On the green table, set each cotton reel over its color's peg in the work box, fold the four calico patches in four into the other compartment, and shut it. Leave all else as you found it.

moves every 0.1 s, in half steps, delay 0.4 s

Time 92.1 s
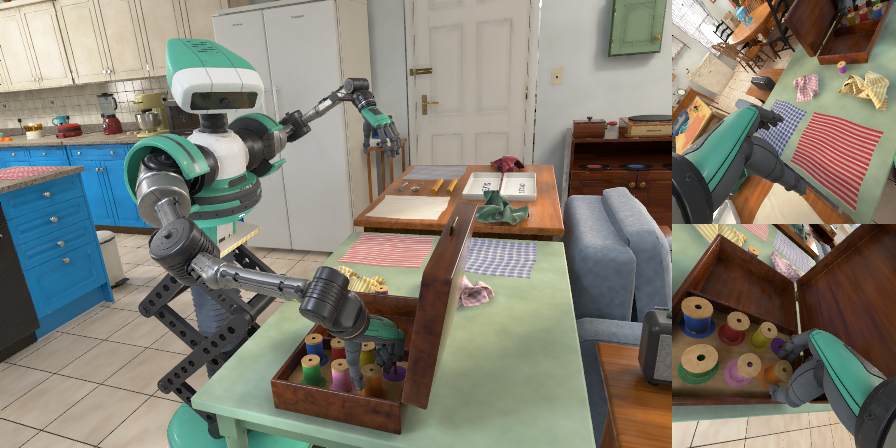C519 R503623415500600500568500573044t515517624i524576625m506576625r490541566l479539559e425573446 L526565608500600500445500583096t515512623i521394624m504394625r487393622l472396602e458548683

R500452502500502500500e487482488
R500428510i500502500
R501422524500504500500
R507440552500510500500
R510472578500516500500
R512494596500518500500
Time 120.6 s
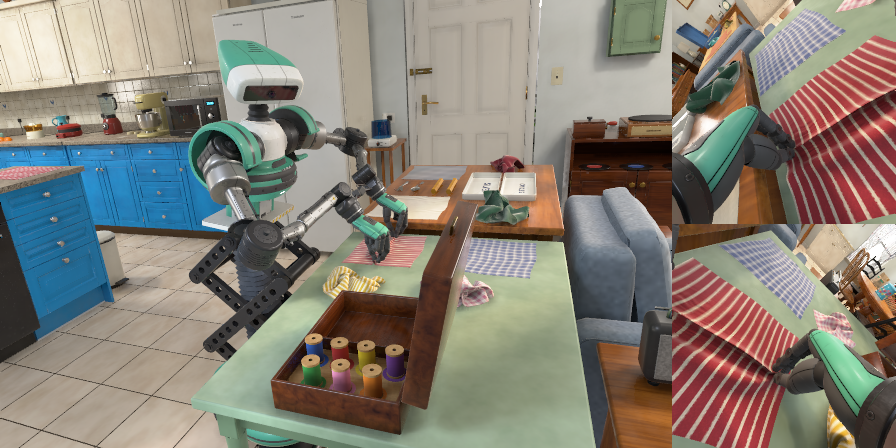C519 R519637572500600500593500464000t515536626i524548625m507549626r490543556l478541551e445597512 L538636618500600500407500536000t516462625i524452625m507452626r490457556l478458551e510572712

R493456497 L491456498i498503499
R491456496 L489456496
R487456495e508482490 L487456497t502481493m501509495
R487456495 L489456496
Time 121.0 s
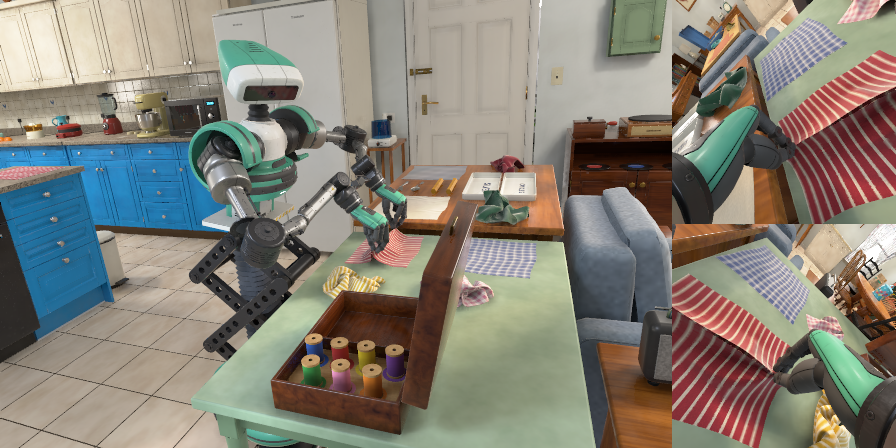C519 R518628572500600500593500463000t515536625i523549625m508549626r490543556l478541551e447596512 L537628618500600500407500537000t516461625i523457623m508452626r490457556l478458551e510569713

R489458496 L489458496i498507497
R489458496 L489458494
R489458496 L487458495
R489456496 L487458497t501497499i498499500m502496500r500501501l500500501e509480492
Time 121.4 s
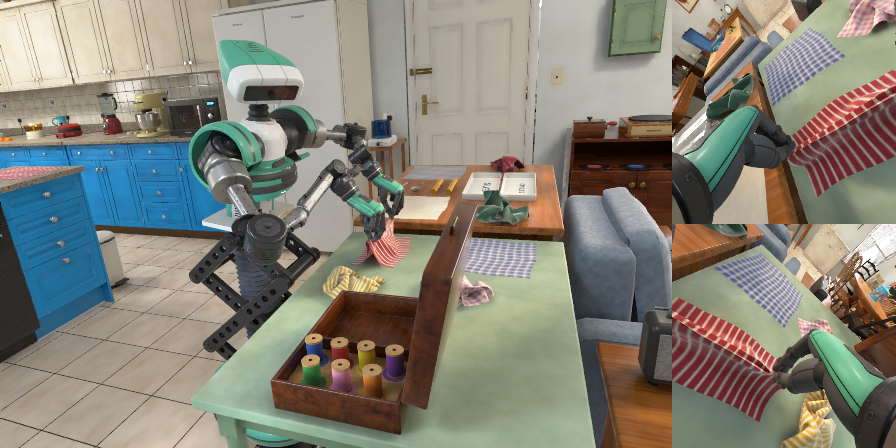C519 R516619571500600499593500463000t515536626i523549625m508550626r490543556l478541551e449593511 L535618618500600500407500537000t514457624i523453625m504456624r490457556l478458551e511567713

R489460496 L489460496i498498500r500501503l501501503e509482494
R491464496 L491464496r500502504l501502504
R493474497500500502500e509484494 L493474497r500501502l501501502
R496480499e507480492 L497480497t500498499i501499500m500499500r500500501
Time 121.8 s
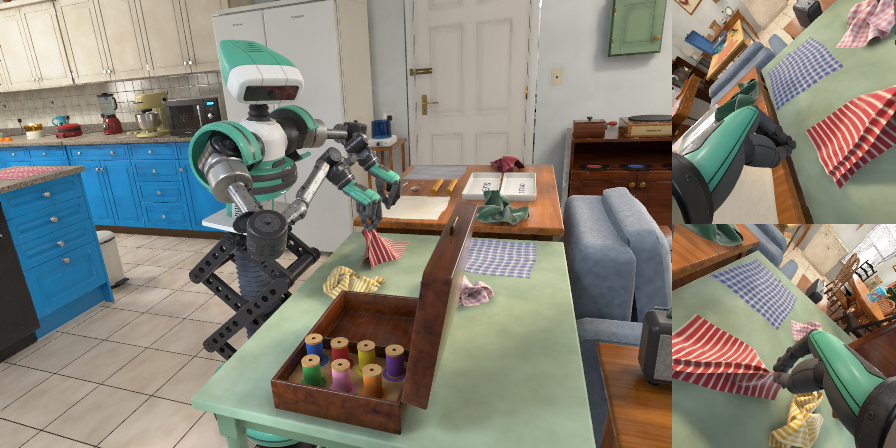C519 R514610570500600499593500463000t515536626i523549625m508550626r490543556l478541551e450591510 L533609617500600500407500537000t515457624i525454624m504456624r490457556l478458551e512565713

R496490499e503486493 Lr500500501l500500501
R498496500 L500496500t500498499i501498500m500499500r500500502
hold
hold
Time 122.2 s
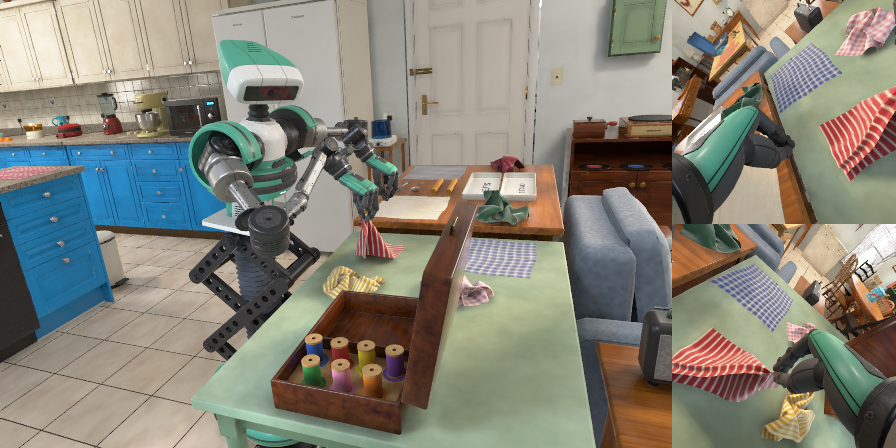C519 R512603569500600499593500463000t515536626i523549625m508550626r490543556l478541551e452588509 L531603616500600500407500537000t515458624i523452625m506452624r490459560l479460554e514562711

hold
Lr500500499
hold
Lm500499500
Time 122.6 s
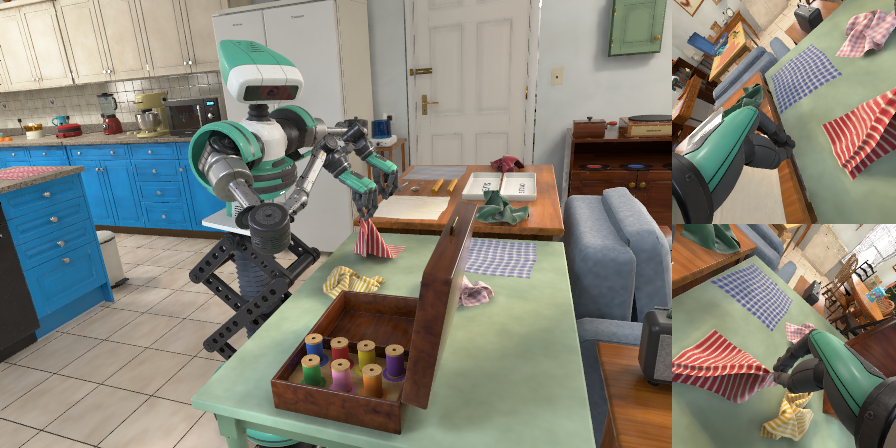C519 R512602569499600499593500463000t515536626i523549625m508550626r490543556l478541551e453586508 L531602616500600500407500537000t515459624i524452625m505452624r490459561l478460555e514561711

Li501497500
Lt499498498
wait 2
Lt499500500i501498500m500499501
Lt499509502i503485504m500492503r500501502
Lt498529504i504460504m500471506r500502525l502504513
Lt500546501i501453501m499460504r496477555l501496538
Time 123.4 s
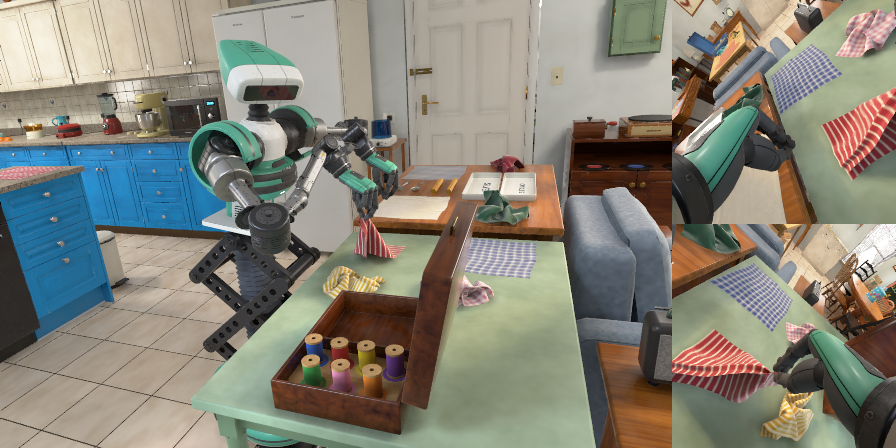C519 R512602569499600499593500463000t515536626i523549625m508550626r490543556l478541551e453586508 L531602616500600500407500537000t514459623i524452625m505451624r490459561l478460555e514561711

Lt502540498i497463497m498455498r496446556l496464550
Lt502525496i497476495m498471496r496435530l493434531
Lt501511497i496485496r501458505l494446508
Lm500495498r501483498
Li498497499r501494499l499490495
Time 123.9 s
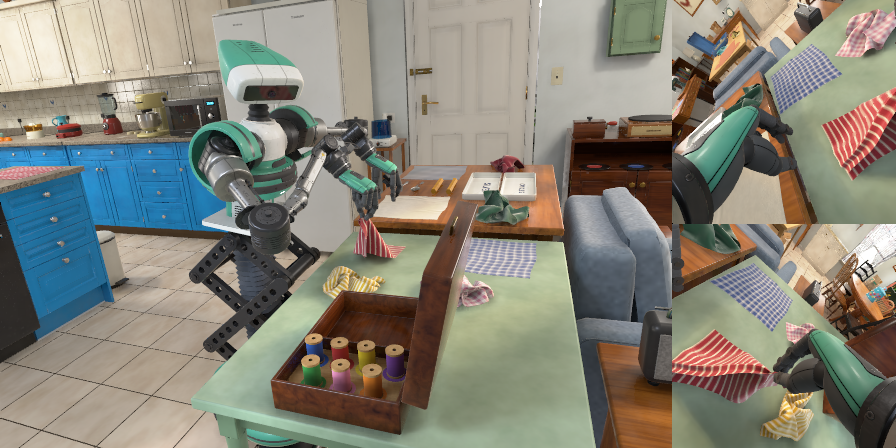C519 R512602569499600499593500463000t515536626i523549625m508550626r490543556l478541551e453586508 L531602616500600500407500537052t512487627i527419629m505423630r490460592l479465573e514561711

L497504497t500491501i499507501m500505499r500505499l499505502
L492514490500504500500t501484502i500512502m500511500r500511500l500509504
L486528484500508500500t501484501i500513501m500512500r500511500l500510504
L481538479500510500500t500488500i500511500m500512500r500512500l500506502
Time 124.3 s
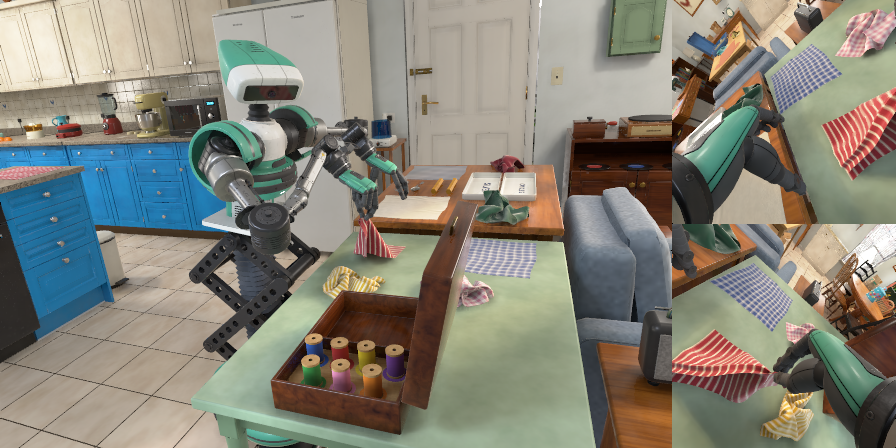C519 R512602569499600499593500463000t515536626i523549625m508550626r490543556l478541551e453586508 L531602616500600500407500537096t514512623i522394624m503394626r487396622l473401605e514561711

L477542476500512500500t500495500i500510500m500512500r500511500l499504500
L472544475500512500500t500494500i500509500m500511500r500505500l499501499
L473544477500512498500t500493500i499500500m500499500r500503500l499498499
L472544475500512498500t500499500i500500499m500501500r500502500l499495498
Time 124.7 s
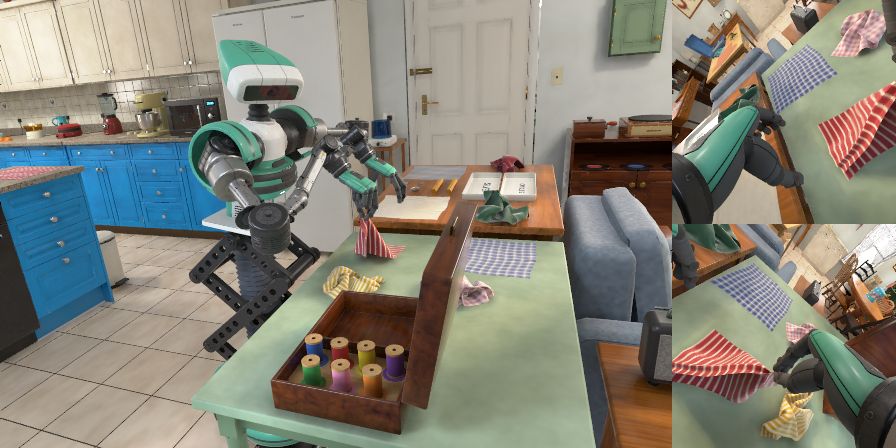C519 R512602569499600499593500463000t515536626i523549625m508550626r490543556l478541551e453586508 L530605614500600500408499539079t515498625i521406626m504404625r487405622l473410609e515563710

L475542477500512500500t500499500i500501500m500502500r500503500l499499498
L479538478500510500500t500494500i500506500m500505500
L482532481498508500500t500499500i500503500l500499499
L485526487498506500500t500494500i500503500l500499500
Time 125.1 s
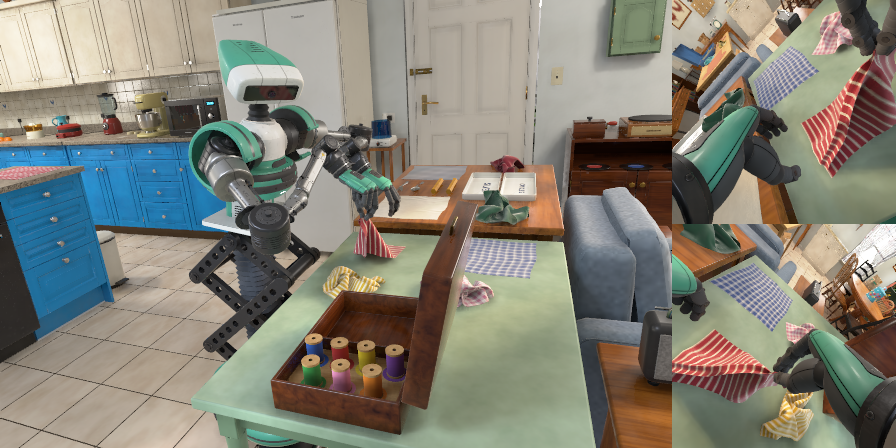C519 R512602569499600499593500463000t515536626i523549625m508550626r490543556l478541551e453586508 L525614609500600500412500547059t515489624i521416626m504415625r487414622l473417611e516568706

L492514491500504500500t500503500i500499500
L495506497l500501500
hold
hold
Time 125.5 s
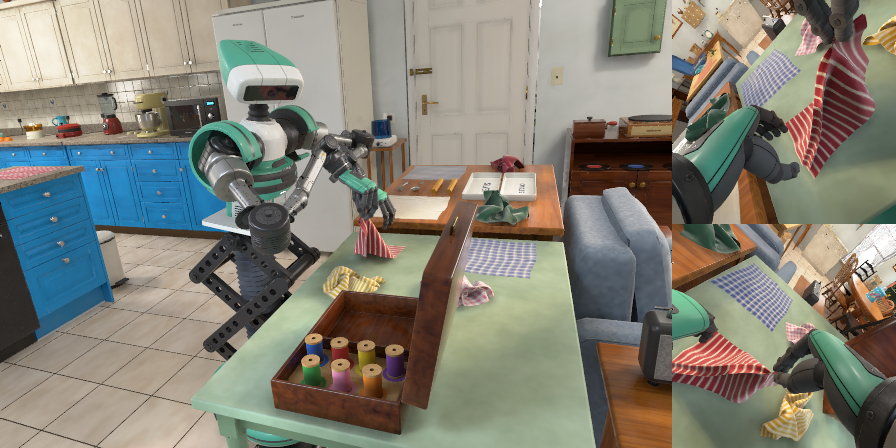C519 R512602569499600499593500463000t515536626i523549625m508550626r490543556l478541551e453586508 L520622605500600500416500554052t515486625i521419625m504418625r487417622l472416609e517573702

hold
hold
hold
hold
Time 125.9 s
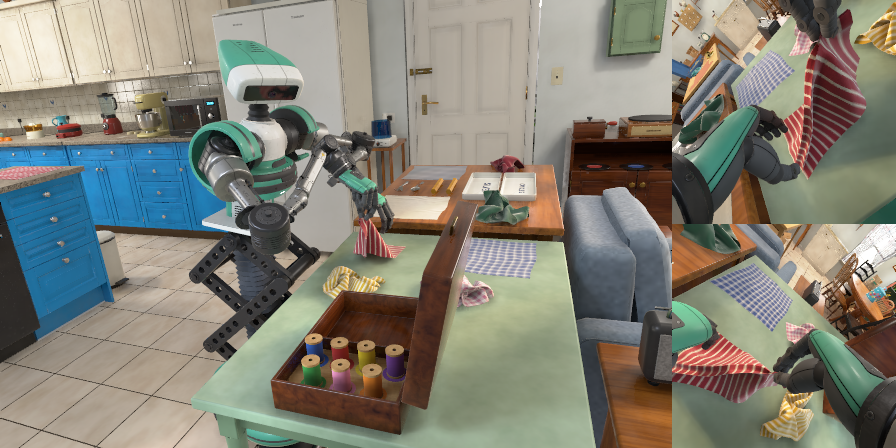C519 R512602569499600499593500463000t515536626i523549625m508550626r490543556l478541551e453586508 L519624603500600500417500555055t515488625i521418625m504418625r487417622l472416609e517575701

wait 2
L498514498e502498498
L495528497
L493532495
L493532495
L493532495
L493532495
L495520497
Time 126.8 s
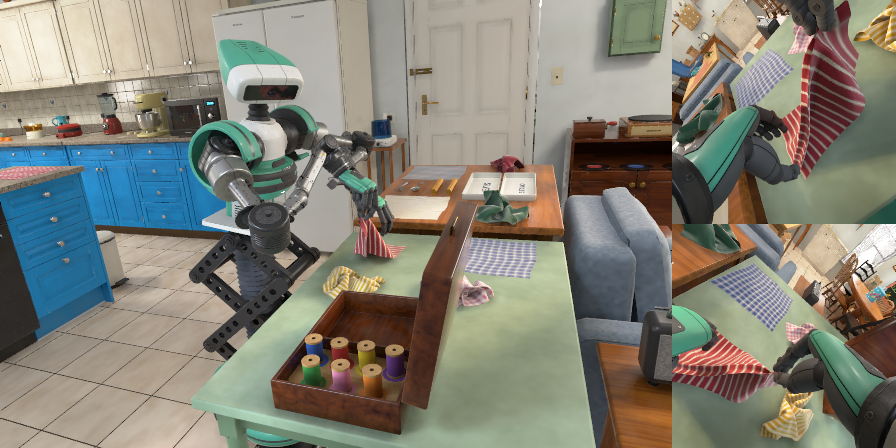C519 R512602569499600499593500463000t515536626i523549625m508550626r490543556l478541551e453586508 L518627603500600500417500555055t515488625i521418625m504418625r487417622l472416609e517575701

hold
hold
hold
Lt500497500i500503500m500503500r500503500l500502500
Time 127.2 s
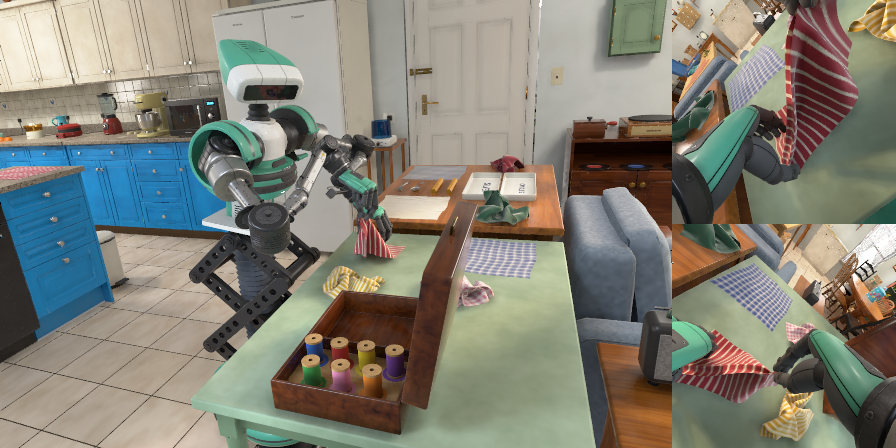C519 R512603569499600499593500463000t515536626i523549625m508550626r490543556l478541551e453586508 L517634602500600500417500555055t515488625i521418625m504418625r487417622l472416609e517578699

Lt500495500i500505500m500505500r500505500l500504500
Li500505500m500505500r500505500
Lt500496500i500505500m500505500r500505500l500504500
Lt500496500i500505500m500505500r500505500l500504500
Lt500496500i500505500m500505500r500506500l500504500
